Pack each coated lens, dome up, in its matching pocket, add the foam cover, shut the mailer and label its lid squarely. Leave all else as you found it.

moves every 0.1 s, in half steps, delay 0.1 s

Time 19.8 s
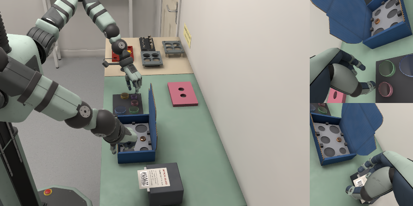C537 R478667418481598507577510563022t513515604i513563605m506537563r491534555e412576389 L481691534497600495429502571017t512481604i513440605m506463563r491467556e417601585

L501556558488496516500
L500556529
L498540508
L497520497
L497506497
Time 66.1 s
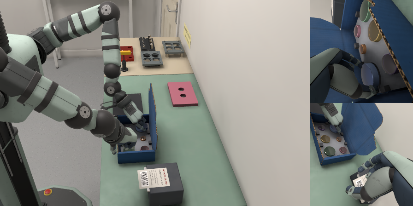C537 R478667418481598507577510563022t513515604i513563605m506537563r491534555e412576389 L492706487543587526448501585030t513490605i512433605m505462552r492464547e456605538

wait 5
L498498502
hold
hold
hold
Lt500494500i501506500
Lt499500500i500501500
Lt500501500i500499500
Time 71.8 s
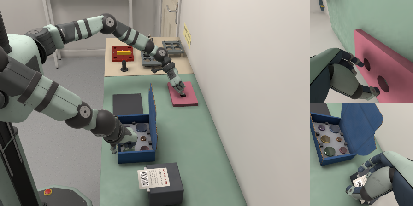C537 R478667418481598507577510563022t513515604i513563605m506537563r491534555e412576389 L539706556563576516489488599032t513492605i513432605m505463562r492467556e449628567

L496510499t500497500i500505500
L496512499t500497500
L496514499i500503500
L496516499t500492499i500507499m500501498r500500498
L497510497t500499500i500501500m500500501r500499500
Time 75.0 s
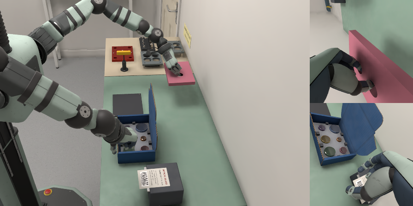C537 R478667418481598507577510563022t513515604i513563605m506537563r491534555e412576389 L530674554563576516488489599011t513478604i513447606m506463556r492465550e435603574

L432396458t501490497i501509497e431432513
L421416439t501489497i501510497m500500498r500499498e432442509
L414436425i502511497m500499498e438452504
L409452414e443458499
L409462412e451468499
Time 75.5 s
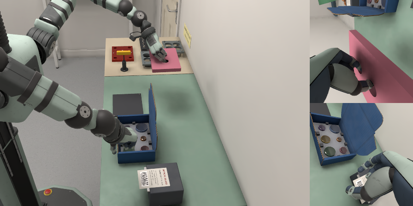C537 R478667418481598507577510563022t513515604i513563605m506537563r491534555e412576389 L507653535563576516488489599010t513477604i513447605m506462553r492464547e416588577

L417470414e469506520
L424472421e486536534
L423476423t501491498i501509497e500536527
L419480414t501490498i501510497e513516505
L422496402502502502500t501489498e534500485
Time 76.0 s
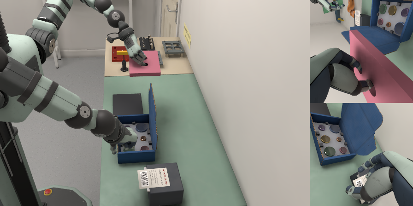C537 R478667418481598507577510563022t513515604i513563605m506537563r491534555e412576389 L488647515563576516488489599010t513477604i513447605m506462553r492464547e412592582

L431516396t502489497e553488465
L448540396t501491498i501508498e567472441
L468562405t501493498e575464421
L485578414498500500500t501494499i501507498e585474406
L497590423t501493498i501508497e587490399
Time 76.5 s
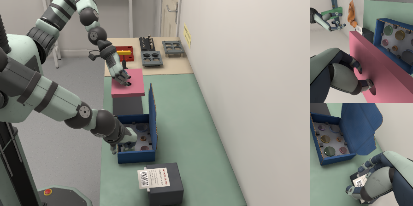C537 R478667418482598507577510563022t513515604i513563605m506537563r491534555e412576389 L477659490563576517489488599009t513476604i513447606m506462553r492464547e429585565

L505592431t501492498i502509497
L510594437t501490497i502510497
L513594441
L516594446
L519578461
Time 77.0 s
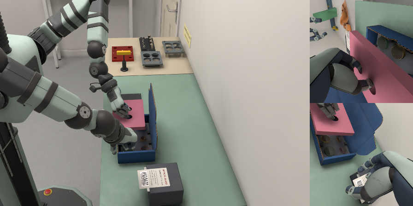C537 R478667418481598507577510563022t513515604i513563605m506537563r491534555e412576389 L480685473563576517489488599009t514476604i513447605m506462553r492464547e450594540

L520552484
L516528500
L507512504t500494499i500507498
Lt500498500i500504499m500500501
Lm500501502r500501501
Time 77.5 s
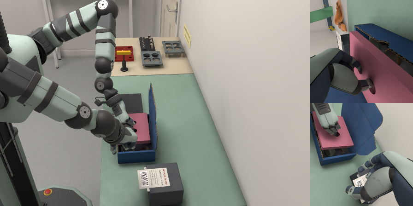C537 R478667418482598507577510563022t513515604i513563605m506537563r491534555e412576389 L484693471563576516489488599009t513477604i513447605m506462553r492464547e455601537

Lt500496499r500501502
Lt500495499m500501502
hold
L497498503
hold
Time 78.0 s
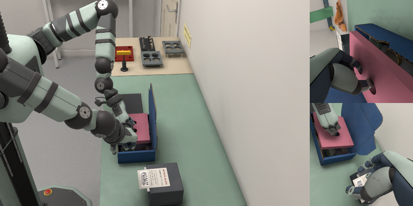C537 R478667418481598507577510563022t513515604i513563605m506537563r491534555e412576389 L484693471563576516489488599009t513477604i513447605m506463555r492465549e455601537

hold
hold
L506506501500498500500
L512514501500496500500
L510522500500496500500
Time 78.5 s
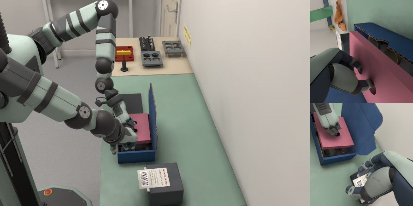C537 R478667418482598507577510563022t513515604i513563605m506537563r491534555e412576389 L485694471563576517488488599009t513477604i513447605m506463555r492465549e455602536

L506528501e513530497
L502532500500498500500e515534499
L500534500
L498526502
L498518502
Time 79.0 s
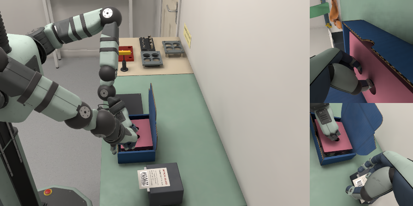C537 R478667418481598507577510563022t513515604i513563605m506537563r491534555e412576389 L487703471562576518486488598009t513477604i513447605m506463555r492465549e458609535

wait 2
Lt501494499i501506499
Lt501495499i501505499
Lt500497499i500504499
Lt500499500i500501500
Lt500501500i500499500
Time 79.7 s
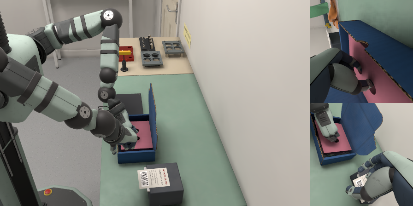C537 R478667418481598507577510563022t513515604i513563605m506537563r491534555e412576389 L487704471562576518486488598009t513477604i513447606m506463555r492465549e459610535

hold
Lt500501500i500499500
Lt500501500i500498500
Lt500503500i500496500
Lt500507500i500491500m500500502r500501502
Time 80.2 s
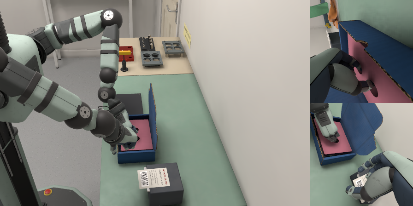C537 R478667418481598507577510563022t513515604i513563605m506537563r491534555e412576389 L487704471562576518486488598012t513479604i513445605m506463556r492465549e459610535

Lt500507500i500489499m500499503r500501504
Lt500504500i500490499m500500505r500501504
Li500493499m500500504r500500504
Li500498500m500501503
Li500502501
